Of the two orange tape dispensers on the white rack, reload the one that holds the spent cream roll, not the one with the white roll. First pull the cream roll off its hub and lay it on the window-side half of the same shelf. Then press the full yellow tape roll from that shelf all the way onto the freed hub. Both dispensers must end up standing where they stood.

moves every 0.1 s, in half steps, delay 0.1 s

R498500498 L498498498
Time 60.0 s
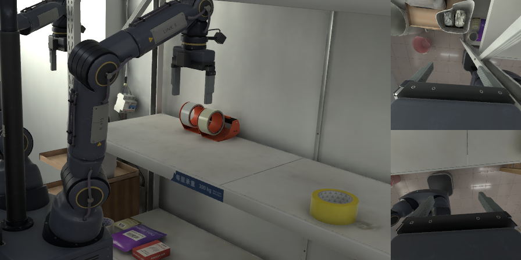C516 R502580600500600500570500428110e447553554 L384594746500600500570500429110e352553677

hold
hold
R498498498
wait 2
E506500
E526500
E555500
E587500
E616500
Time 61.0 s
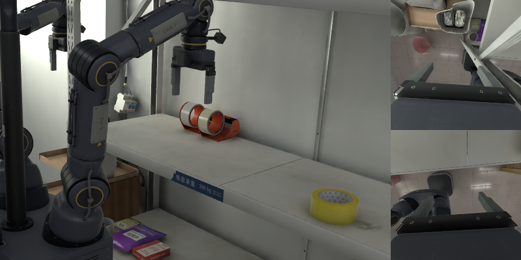C516 R502580600500600500570500428110e447553554 L384594746500600500570500429110e352553677

E638500
E652500
E655500
E648500
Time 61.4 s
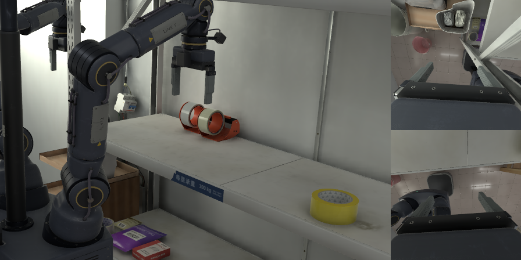C516 R502580600500600500570500428110e447553554 L384594746500600500570500429110e352553677

E633500
E607500
E574500
hold
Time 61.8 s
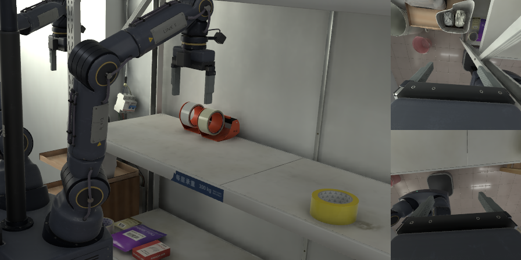C516 R502580600500600500570500428110e447553554 L384594746500600500570500429110e352553677

hold
hold
hold
hold
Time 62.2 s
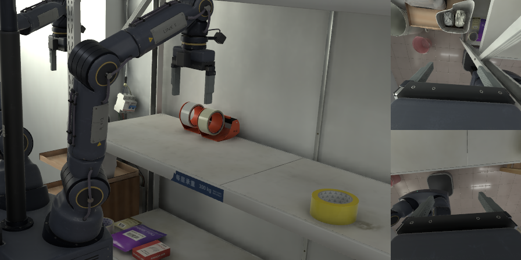C516 R502580600500600500570500428110e447553554 L384594746500600500570500429110e352553677

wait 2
E496500
E479500
E452500
E420500
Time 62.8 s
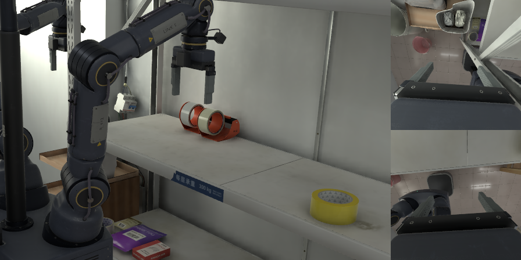C516 R502580600500600500570500428110e447553554 L384594746500600500570500429110e352553677

E389500
E365500
E349500
E345500
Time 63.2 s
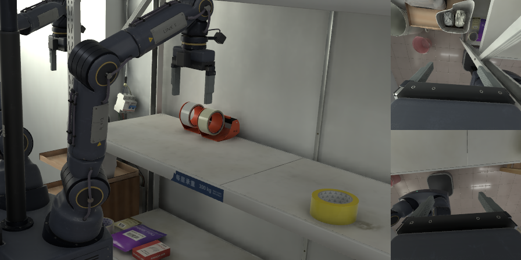C516 R502580600500600500570500428110e447553554 L384594746500600500570500429110e352553677

E351500
E365500
E389500
E419500
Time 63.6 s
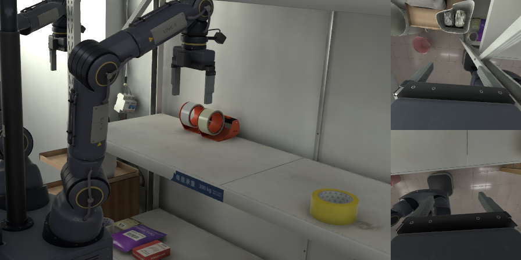C516 R502580600500600500570500428110e447553554 L384594746500600500570500429110e352553677

E453500
hold
hold
hold
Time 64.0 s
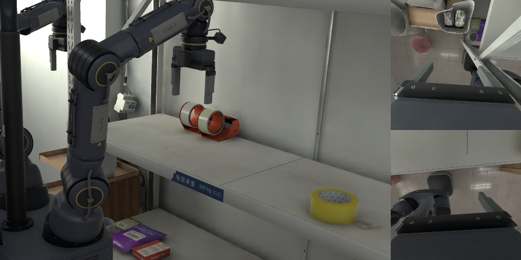C516 R502580600500600500570500428110e447553554 L384594746500600500570500429110e352553677

hold
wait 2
R496526497 L474508487
R496556499 L447516471
R492580500502502500500 L423522458
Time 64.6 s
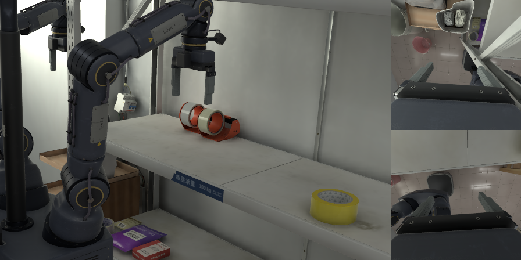C516 R502582600500600500570500428110e446553554 L382594746500600500570500428110e351553676

R494590511504504503493 L412528450
R501578535509512508500 L420532441
R509560559514518513500 L439530429500500500500
R514540572517524516500 L478526414502500498500
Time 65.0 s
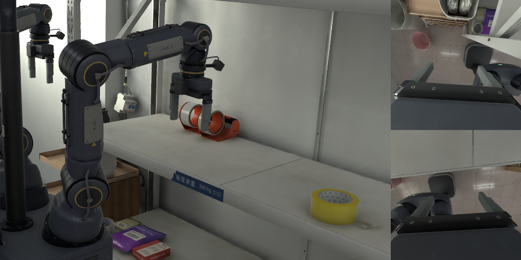C516 R501599604497600503567504425110e443553553 L365600735500600500570500429110e336555664

R516520575519524518500 L522522409
R516510575519524518500 L554516413502500498500
R518510575519526516500 L571510418501500496500
R516510575519526516500 L577508422501498496500
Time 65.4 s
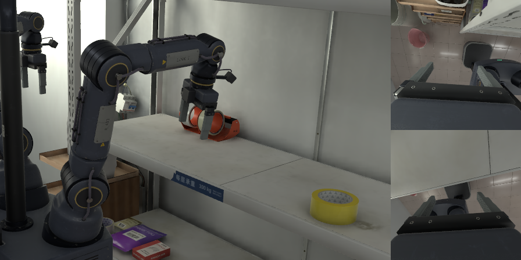C516 R504606620486598516551521417103e454553558 L367606717501600502570501429110e323560652

R516508573521524518500 L579508422501498496500
R516508571521524518500 L581506422501500496500
R517508569519526516500 L578506424501500496500
R517508569517526516500 L578508426501500496500
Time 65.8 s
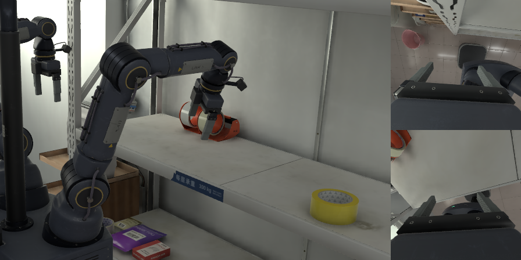C516 R508608636478592533530539413103e464555562 L384607700503600504570501429110e320562651

R515508568519524516500 L582508427501500496500
R516508571519524516500 L589506432501500496500
R516506571519526518500 L593506441501500496500
R516506571519526518500 L602506457
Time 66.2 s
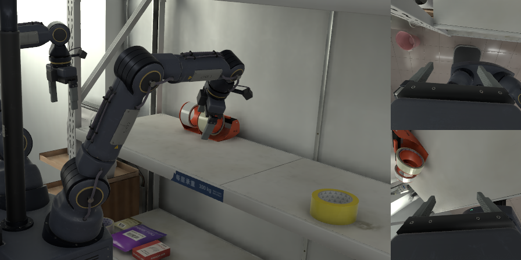C516 R511610651475583550508553416103e472557566 L401609685505600507571501429110e325559657

R516506571519524516500 L607504475501500496500
R518508571519524516500 L609502493
R518508571519526518500 L610500510
R518506571519526518500 L604500529
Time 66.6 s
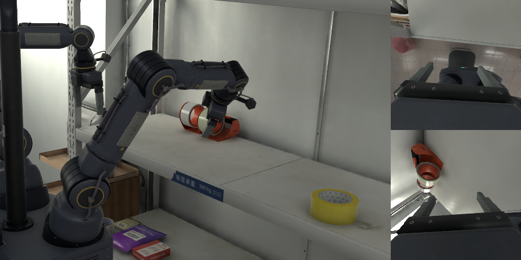C516 R516612667475572565485563424103e478560571 L424611680506599508571501429110e342554670

R518506573519526516500 L600498542
R518506573519524516500 L594498551
R518506571517524516500 L589496556
R518504563516522513500e532522523 L590496561
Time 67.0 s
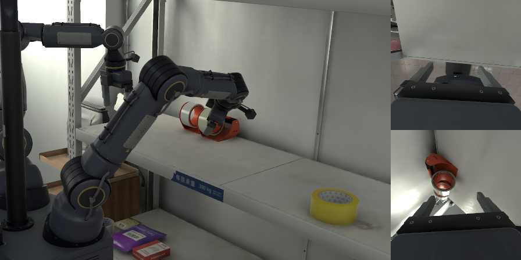C516 R520614683480559578463569438103e485564576 L445610688507600507571500429110e363554681

R513502547512516511500 L588498558
R507500526507510505500 L587498556
L583496555
L572496549
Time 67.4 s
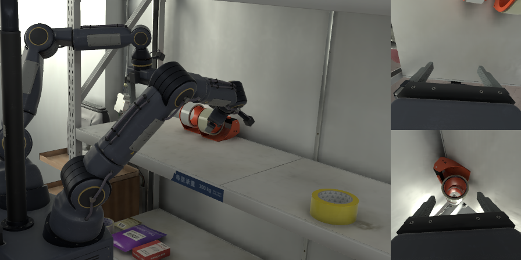C516 R523615694485550585450570450103e490567580 L465610701507600507571500429110e384559689

L558498538
L530500522
hold
hold
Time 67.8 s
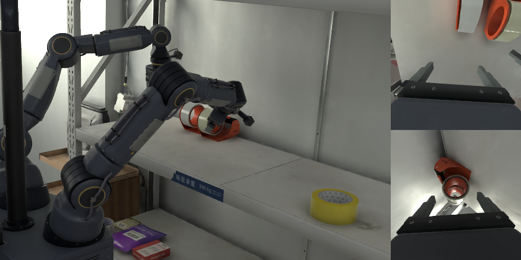C516 R524615694486550585450571450103e489567580 L478610710507600507571500429110e398565691

hold
R498500500 L498498500
hold
hold
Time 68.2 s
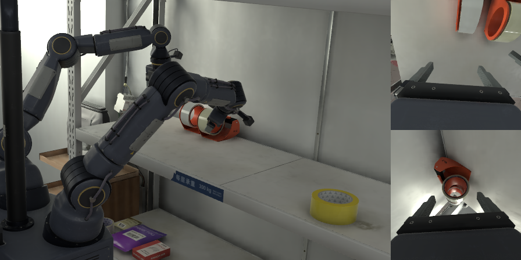C516 R523615694486550585450571450103e489567580 L478610710507599507571500429110e398565691

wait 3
R494496499 L496496499
L494496499
hold
hold
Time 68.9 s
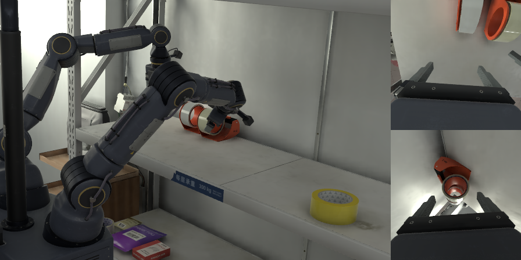C516 R523614694486550585450571450103e489567580 L478609710507599507571500429110e397565691

hold
R494512521
R491526543
R489530553 L498500500
R491526547
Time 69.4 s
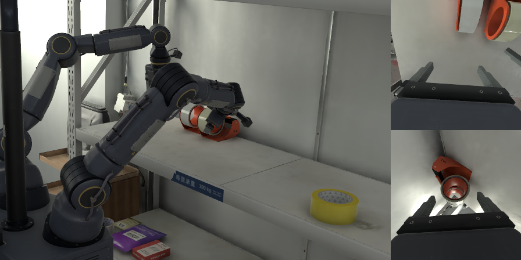C516 R522617698485550585450571450103e491568583 L478609710507599507571500429110e397565691

R490524541
R491520535
R493512523
R496502507
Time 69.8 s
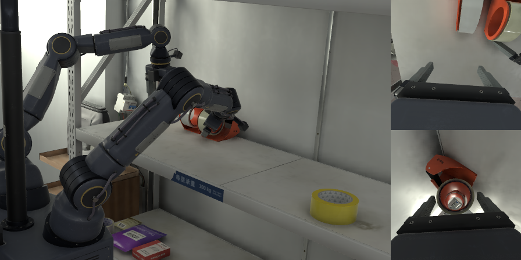C516 R521623708485550585450571450103e494572591 L478609710507599507571500429110e397565691

R498498500502500500500
R496496497502500500460
R498498498500500500460
R498498500500500500460
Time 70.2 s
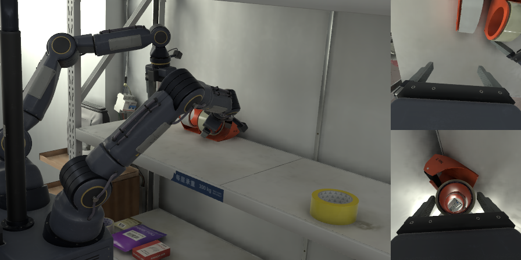C516 R521624709485550586450571450103e495573591 L478609710507599507571500429110e397565691

hold
hold
R496498497500500500460
R493498495500500500490
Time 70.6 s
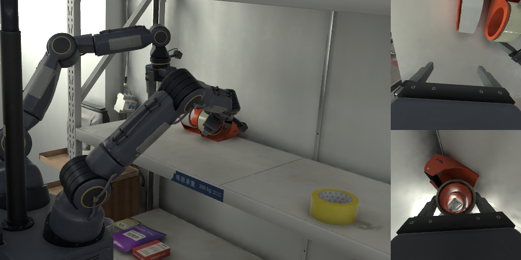C516 R521624709485550585450571450087e495573591 L478609710507599507571500429110e397565691

R476496477500500500490
R456496456500500500490
R435494436
R422494423 L501498494
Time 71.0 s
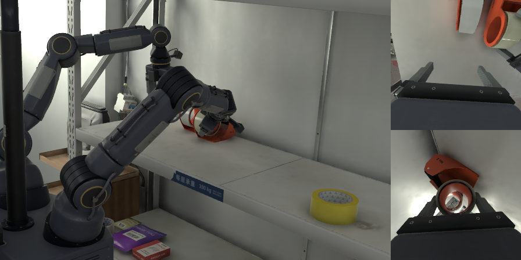C516 R516623704485550586450571450087e493570586 L478610710507599507571500429110e397565691

R418496420 L517502477
R418500420 L538508455
R422500423 L556512434
R425500426 L567514420
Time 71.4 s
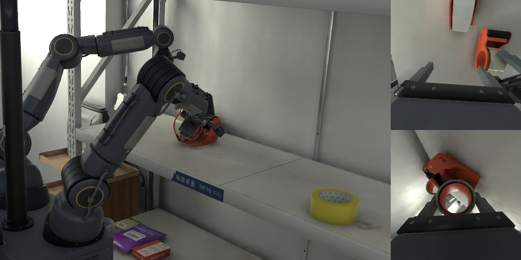C516 R499623688486550586450571451087e481562571 L482610705507599507571500429110e401566690

R437500438 L567518420
R436498454 L567528428
R468500475 L548548453
R487500493500498500500 L525558476
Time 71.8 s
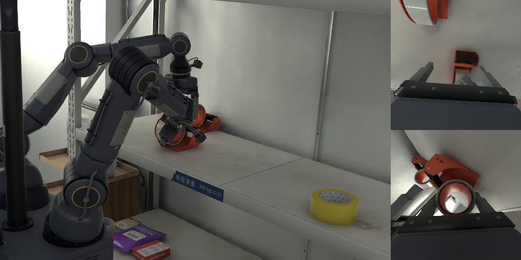C516 R486623674486550586450571451087e466556561 L496615689507600507571500429110e416571682

L511562496
L504552503
L499532504
hold
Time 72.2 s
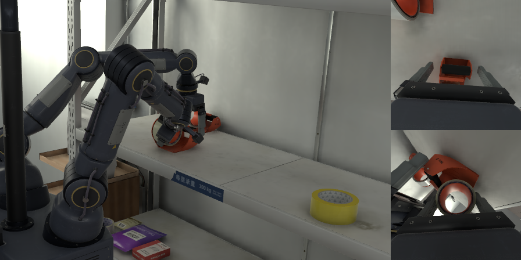C516 R485624673485550586450571450087e465555561 L501627686507599507571500429110e418574682

R498498500 L496498499
L496496499500500498460
L496498499500500498460
L496498499500500500460
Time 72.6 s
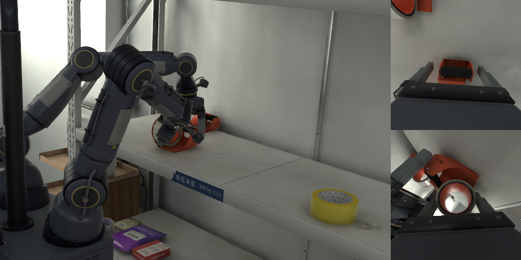C516 R485623673485550585450571450087e465555561 L501629686507599507571500429110e418574683

hold
L498498500
L498498500500500500460
L498498500500500500460
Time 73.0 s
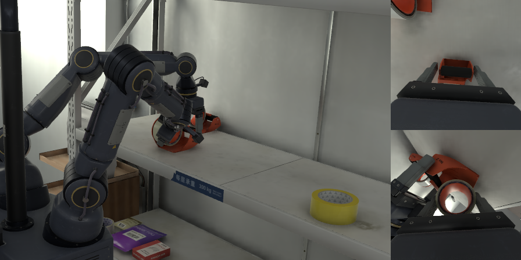C516 R485623673485550585450571450087e465555561 L501629686507599507571500429081e418574682

L496498501500500500490
L496498501500500500490
L496498501500500500490
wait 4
R509498485
R522498474
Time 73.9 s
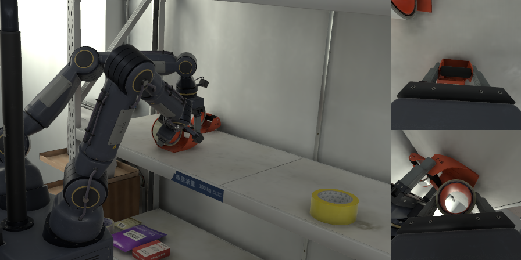C516 R485623673485550585450571450087e465555561 L501629686507599507571500429073e418574683

R531498465
R529498465
R539498457
R551500447498500498500
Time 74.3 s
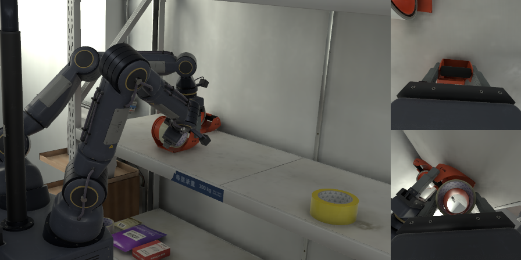C516 R491623667485550585450571450087e462555560 L501629686507599507571500429073e418574683

R551500449492496488500
R541500459484494476500
R528500473481492472500
R520500484480492469500 L496498499
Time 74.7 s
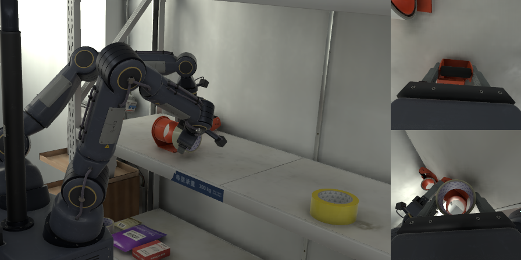C516 R502624657487556582457572445087e460554559 L501629686507599507571500429073e418574683

R516502489478492467500
R515500489480492469500
R515500489480492469500
R516500489480492469500
